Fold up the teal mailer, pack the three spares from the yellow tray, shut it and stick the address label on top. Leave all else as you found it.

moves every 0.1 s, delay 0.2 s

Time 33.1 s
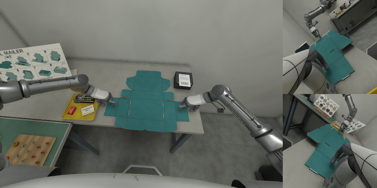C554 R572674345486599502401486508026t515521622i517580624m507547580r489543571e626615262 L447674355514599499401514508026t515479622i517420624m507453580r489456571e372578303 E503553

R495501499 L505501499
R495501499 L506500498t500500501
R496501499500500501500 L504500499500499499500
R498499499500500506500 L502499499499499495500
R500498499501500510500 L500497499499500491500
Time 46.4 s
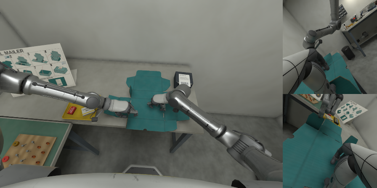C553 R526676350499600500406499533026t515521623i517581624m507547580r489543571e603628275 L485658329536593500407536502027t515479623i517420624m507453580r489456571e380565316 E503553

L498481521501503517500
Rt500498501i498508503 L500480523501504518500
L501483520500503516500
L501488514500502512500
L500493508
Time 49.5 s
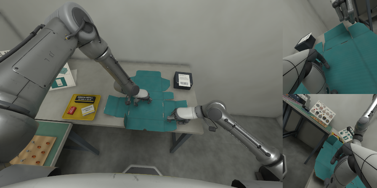C553 R548667322476597504404476514027t515521622i517580623m507547580r489543571e628618245 L503674359500600500404500473042t512489630i517409631m507453580r489456571e450543342 E503553

Li499499501
hold
R500500500
R499505500
R499514500
R499519500 L498510499i499498501
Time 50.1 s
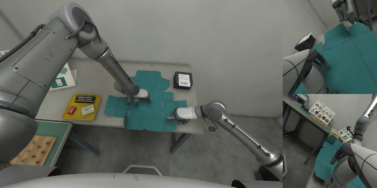C553 R548667322476597503404476515027t515521622i517580623m507547580r489543571e628618245 L504674359500600500404500473042t512490630i516410631m507453580r489456571e450543342 E503553

R498517500500499499500
R496511500
R493505501
R491498501501500502500
R492492501501500504500 Li499498502
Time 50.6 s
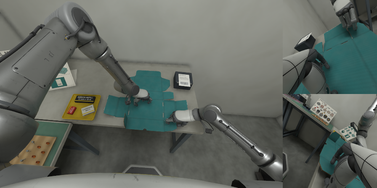C553 R548675322476597503404476514027t515521622i517580623m507547580r489543571e625621245 L503674359500600500404500473042t512490630i516410632m507453580r489456571e450543342 E503553

R493489501501500506500 Lt500499500
R493488501501500507500
R492488501501500507500 Li499497501
R491487500500500507500 Li499496501
R490487501501500506500
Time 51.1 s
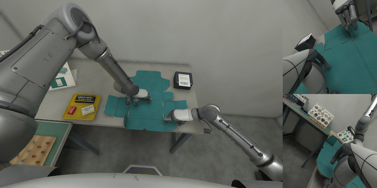C553 R543671323468595505406468513027t515521622i517580623m507547580r489543571e625621245 L504674359501600500404501474042t512490631i516410632m507453580r489456571e449543342 E503553

R489487501501500505500t500501499 Lt500498500i499496500
R488488501500500504500
R486490502500500503500t500502499
R483492502500500503500 Li499496500
R478493502500500503500
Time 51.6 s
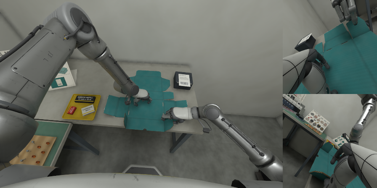C553 R538664323459591506410458513027t515520622i517580623m507547580r489543571e624622244 L503674359500600500404500474042t512489630i516409632m507453580r489456571e449543342 E503553

R475498502t500502500
R475506502
R478513501e481513502
R482517501
R486518501t500501501
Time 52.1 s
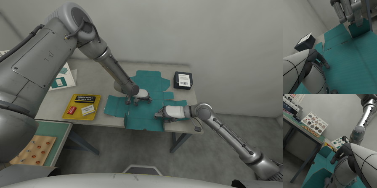C553 R526663324455589506412455513026t515521622i517580623m507547580r489543571e618627248 L503674359500600500404500474042t512489631i516409632m507453580r489456571e450543342 E503553

R490516501t500500501
R493514501 Lt500500499
R495512500t500499500
R500500500t500499500
R507486499 Lt500499500
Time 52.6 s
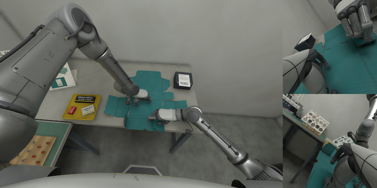C553 R519672324455589506412455513025t515522622i517580623m507547580r489543571e611632248 L503674359500600500404500474042t512489630i516409631m507453580r489456571e450543342 E503553

R518473501500500497500t500498501 Lt500499501
R530465502499500493500 Li499496501
R535469514498500490500t500499500
R534480532498500487500
R532489545498500486500 Li499496501
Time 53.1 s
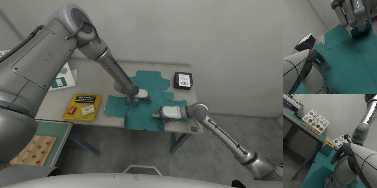C553 R527662325460592506409460513026t515521623i517580623m507547580r489543571e618626249 L504674359500600500404500474042t512489630i516409631m507453580r489456571e450543342 E503553

R530494550498500487500
R526500550498500490500e495485542
R520508549
R514517547
R511523546501500502500 Li499496501
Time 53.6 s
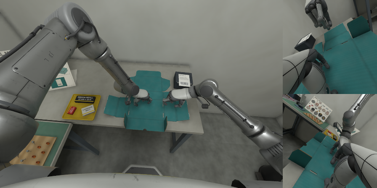C553 R546657347482598502403482514027t515521622i517580623m507547580r489543571e622615270 L504674359500600500404500473042t512489630i516409632m507453580r489456571e450543342 E503553

R506519535502500503500
R502509516
R500503503501501500500
hold
hold
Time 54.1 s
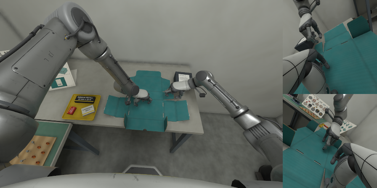C553 R551665366479598502403479514027t515521622i517580623m507547580r489543571e614614283 L504674358500600500404500473042t512489630i516409632m507453580r489456571e450543341 E503553

R499500500 Li499495501
hold
R499501501
Lt500500501
hold
hold
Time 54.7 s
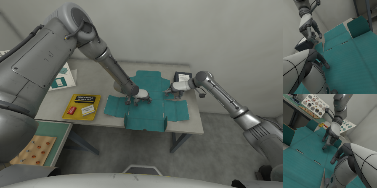C553 R551665367479598503403479514027t515521622i517580623m507547580r489543571e614614283 L504674358500600500404500473042t512489630i516409632m507453580r489456571e450543342 E503553

R502511516500500502500 Lt500501500
R505522529500500503500
R503524522500500502500
R500520508
R496511501 Li499494500
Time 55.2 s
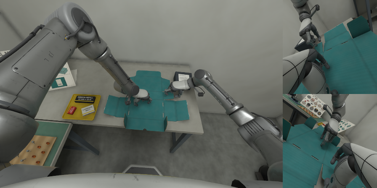C553 R552670373477597503404476514027t515521622i517580623m507547580r489543571e609614289 L503674359500600500404500473042t512489631i516410632m507453580r489456571e450543342 E503553

R493503500501500500500
R492497501501500503500
R493492501501500505500
R493489500501500506500 Lt500501500
R493487500501500507500
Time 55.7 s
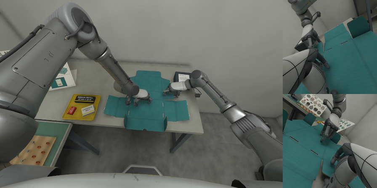C553 R550675375474597504404474514026t515521622i517580623m507547580r489543571e605615291 L503674358500600500404500473042t512489630i516409632m507453580r489456571e450543342 E503553

R492487501501500507500
R490487501501500507500
R489486501500500506500t500501500 Li499494501
R488487500500500505500
R486488501501500504500
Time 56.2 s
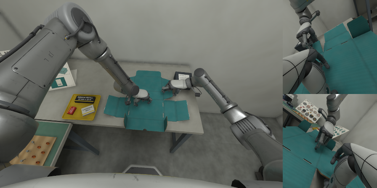C553 R545668376462592506408462513027t515520622i517580623m507547580r489543571e605616289 L504674358500600500404500473042t512490630i516409632m507453580r489456571e450543341 E503553

R485490501500500503500t500502499
R480492501500500502500
R476495502500500502500 Lt500500501
R475503502t500502500 Li498493501
R476511502
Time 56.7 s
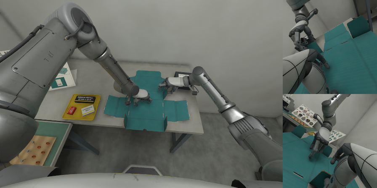C553 R537662376456590506411456513027t515521622i517580623m507547580r489543571e602617290 L503674358500600500404500473042t512490630i516409632m507453580r489456571e450543341 E503553

R480516501
R484518501
R489517501
R491515501
R494513501 Lt500501500
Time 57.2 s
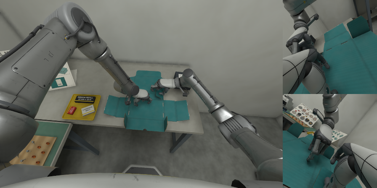C553 R525668377455589506412455513025t515523622i517580623m507547580r489543571e595620292 L504674358500600500404500474041t512489631i516409632m507453580r489456571e450543342 E503553

R497508500t500499500
R505493499 Li499493500
R515478499500500499500 L499510499t500501500
R529466497500500495500t500498501
R540464492499499491500e540481495
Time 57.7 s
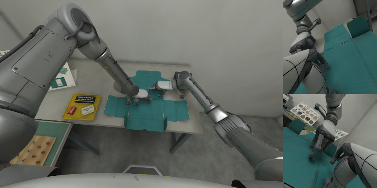C553 R524671377456589506412455513025t515523622i517580623m507547580r489543571e592621293 L504674358501600500403501474042t512489630i516409632m507453580r489456571e450543342 E503553

R547471482498497491500
R551481474498496492500 Lt500501501
R551491467499495493500
R548499464499496493500
R541510463498498493500
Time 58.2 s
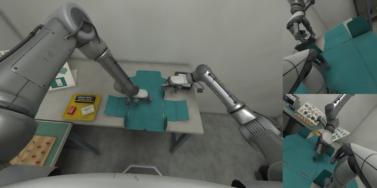C553 R546655370469595504406468511026t515521622i517580623m507547580r489543571e613613286 L504674358500600500404500474042t512489630i516409632m507453580r489456571e450543341 E503553

R533517463498499494500
R524516470499499495500
R517512479499499497500
R508507490
R502502497499500499500
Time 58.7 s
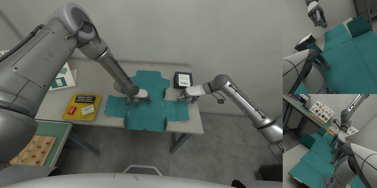C553 R567660351480598502402480507027t515521622i517580623m507547580r489543571e628610269 L503674359500600500404500474042t512489630i516409632m507453580r489456571e450543342 E503553

Lt500502501
hold
R499502500
R500512499
R501522497
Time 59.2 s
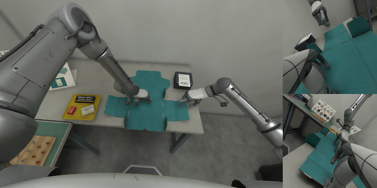C553 R569662348481598501402481507027t515521622i517580623m507547580r489543571e629610266 L503674358500600500404500473042t512489631i516409632m507453580r489456571e450543342 E503553

R499526498
R495525499500500499500
R490517500
R486506501501500501500 Lt500502500i499492501
R485494502501501503500
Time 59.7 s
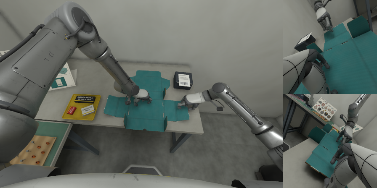C553 R569673347481598501402481507027t515521622i517580623m507547580r489543571e626614266 L503674359500600500404500473042t512489631i516409632m507453580r489456571e450543342 E503553

R486487501500501504500
R490484501501500506500
R493485501501500509500
R493484501500500510500t500501499
R491482501500500509500 Li498491500
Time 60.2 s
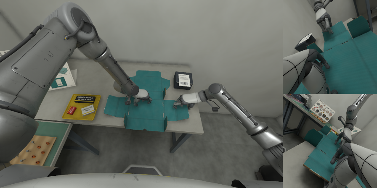C553 R562670347475597502403475508027t515520623i517580623m507547580r489543571e624616266 L504674358501600500404501473042t512490630i516410632m507453580r489456571e450543342 E503553

R489480501501500508500t500502499 Lt500501501
R487478501501500508500
R483476501500500506500
R478476502t500502500 Li499491500
R474478502500499499500
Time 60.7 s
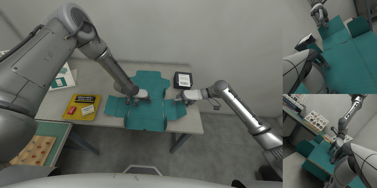C553 R556659348459591504409459507027t515520622i517580623m507547580r489543571e624616265 L503674358500600500404500474042t512489630i516409632m507453580r489456571e450543342 E503553

R472482502500499497500t500503500
R470485503500500496500
R468489502499501496500
R467493502500500496500
R467496503500500496500
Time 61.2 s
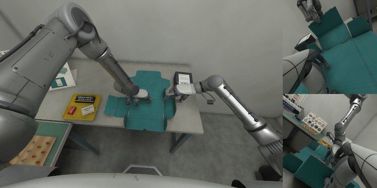C553 R543648349461592503408461507026t515521622i517580623m507547580r489543571e621616270 L503674359500600500404500473042t512489631i516409632m507453580r489456571e450543342 E503553

R467500503500500496500
R467503503500500496500
R470506502500500496500t500501500 Lt500502500
R478506501500500496500
R500500500500500499500
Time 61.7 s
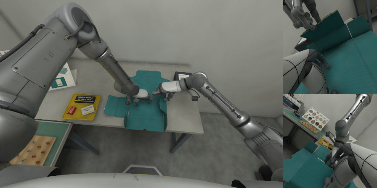C553 R526647350469595502405469507025t515522622i517580623m507547580r489543571e614617279 L503674358500600500404500473042t512489631i516409632m507453580r489456571e450543342 E503553

R524493498500500503500 Li499492501
R544492497501500506500t500499500
R555495496501500507500
R560501496500500507500
R557504494500501506500
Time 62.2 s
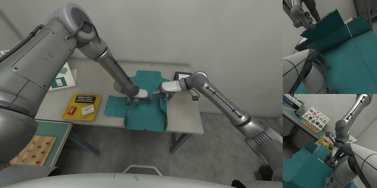C553 R531646350468595503406468507025t515522622i517580623m507547580r489543571e617616277 L504674358501600500404501473042t512489630i516409632m507453580r489456571e450543341 E503553

R541492486499503500500 Lt500501501
R521478477498506493500
R499481478497514490500
R484492483496521491500
R478496486496523493500
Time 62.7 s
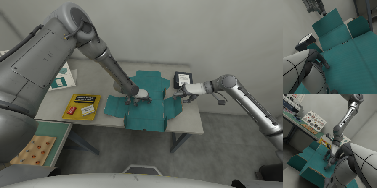C553 R554642343465594504407465512026t515522622i517580623m507547580r489543571e631609262 L503674358500600500404500473042t512490630i516409632m507453580r489456571e449543341 E503553

R477496486497523494500e485523484
R477496486498523494500
R477497487498524494500
R477500489498525495500
R477504491499525496500
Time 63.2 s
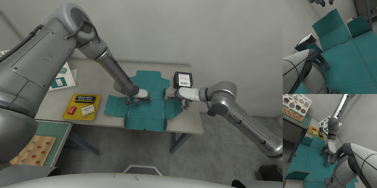C553 R545639335482598509417480552026t515521622i517580623m507547580r489543571e628616253 L503674359500600500404500473042t512489630i516409632m507453580r489456571e449543342 E503553

R478508492500525498500 Li499492500
R479511493501525500500
R479513494502525500500
R479514494502525499500
R479514494501525499500
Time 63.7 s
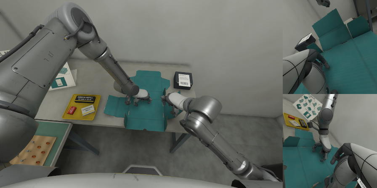C553 R534641330491599514449484585026t515522622i517580623m507547580r489543571e604636245 L504674359500600500404500473042t512489630i516409632m507453580r489456571e450543342 E503553

R479514495501525500500
R478514495501524500500e456509487
R477517493501523499500e473504498
R476527487501519499500e493501502 Lt499503501
R476538481501513500500e501501495
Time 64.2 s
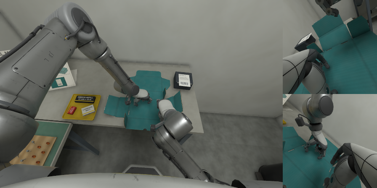C553 R524647327498598519494481598026t515522622i517580623m507547580r489543571e575646235 L504674359500600500404500473042t512489630i516408632m507453580r489456571e450543342 E503553

R480544480501506500500e501501485
R485545483500502500500e502500482
R492537491
R498527497 Li499493500
R501515500
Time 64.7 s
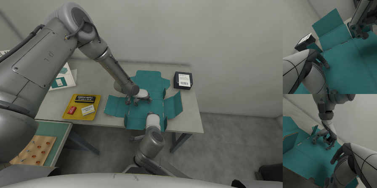C553 R512667319504598521515479597026t515522622i517580623m507547580r489543571e572646230 L504674359500600500404500473042t512489630i516408632m507453580r489456571e450543342 E503553

hold
hold
hold
R500500500
R500501500
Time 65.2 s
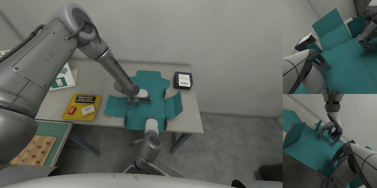C553 R512675318503598521515479597026t515522622i517580623m507547580r489543571e573646228 L504674359500600500404500473042t512489630i516409632m507453580r489456571e451543342 E503553

R500504502 L499510498i499494501
R501507504 L499511497t499504501
R501506506 L498511495
R500502507500500501500 L498512493
R500500506 L498513491
R500499504501500500500 L498513490
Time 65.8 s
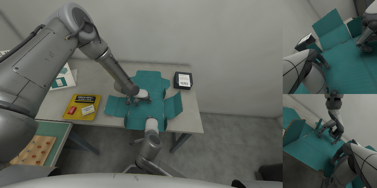C553 R512677320503598521515479597026t515521622i517580623m507547580r489543571e574646229 L504674359500600501404500474042t512489631i516408632m507453580r489456571e451543342 E503553

R500498502506500499500 L499513491
R500497501512500498500e509499497 Li502496501
R500496500514500498500t501505500 Li503498501
R500496499514500498500t501506500
R500495499514500498500t501507500 Lt500501500i504499500
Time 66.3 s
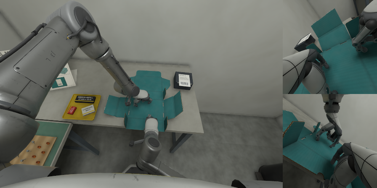C553 R512676321505595532514468594031t514517622i517580623m507547580r489543571e575646229 L504674358500600501404500473045t512491631i514406632m507453580r489456571e452542342 E503553

R500494500512500499500t501508499
R500492501508500499500t502509499 Li504501500
R501491502505500499500t502510499 Li503502501
R501490504503500500500t502511499 Lt500500501i502503502
R501489506t502512499 Lt500499501i502504502
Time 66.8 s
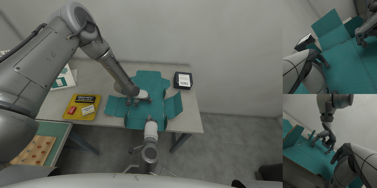C553 R512672321508587549513450586031t514517623i517580623m507547580r489543571e578645227 L504674358499600501404500473046t512491630i517405631m507453580r489456571e452542342 E503553

R501487508499500500500 L498513493i501505501
R501487510497500500500t502514498e498501510 Lt500499500
R501486512496500501500t503515498 Lt500499500i501506501
R501487512495500501500t503516498 Li501507501
R501491506494500501500t503516498 L499513496t500498500i501508501
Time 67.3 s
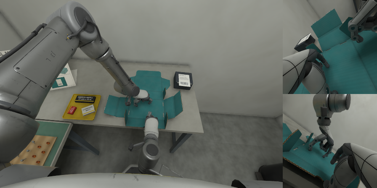C553 R512666324507588547513452587031t514516622i517580623m507547580r489543571e578645229 L504674358499600501404500474046t512491631i516405632m507453580r489456571e452542342 E503553

R500497497494500501500t503516498 L499512499
R499506489493500501500 L498511501i502509500
R498515486491500501500 L498511502t501496499
R499521491489500501500t501503499 L498510502i501510500
R500523497489500501500t500500499e497501502
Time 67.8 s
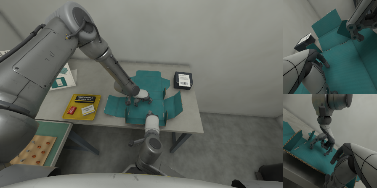C553 R512666321505593536514464592018t516530621i517580623m507547580r489543571e575646229 L504674358500600500404500473045t512491631i518406632m507453580r489456571e451543342 E503553

R500515500493500501500t499492501 Lt501496499i499510500
R500505500t498490502 L498510500
Rt498489502 Li498509499
Rt499492501 Li498508500
Rt500497500
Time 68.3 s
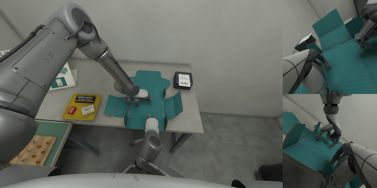C553 R512673319503597524514476596023t515525622i517580623m507547580r489543571e573646228 L504674359500600500404500473042t512489630i518409632m507453580r489456571e450543342 E503553

R500502500t500501500
R500506500t500501500
R500506500t500501500 Li499505501
R500503500
R500501502 Li499504501
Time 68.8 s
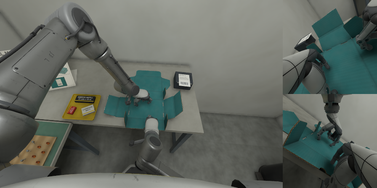C553 R512675319503597524514476596027t515521622i517580623m507547580r489543571e574646228 L504674359500600500404500473041t512489630i516411631m507453580r489456571e450543342 E503553

R501500506
R501499509502501499500 Lt500498500i499503500
R500496508504500499500
R500493506506500499500 Li499502500
R501489506507500499500 Lt500499500
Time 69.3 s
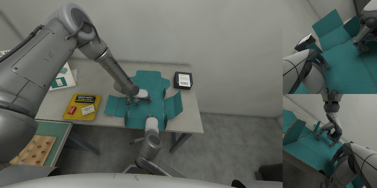C553 R512675322504597526515474595026t515521622i517580623m507547580r489543571e573646229 L504674359500600500404500474040t513489630i516411632m507453580r489456571e450543342 E503553

R501487507507500499500 Li499501501
R500485509507500499500
R500485511506500499500e503499510 Li500500501
R501485512505500500500t501503500
R501486514504500500500t501505500 Li500499501
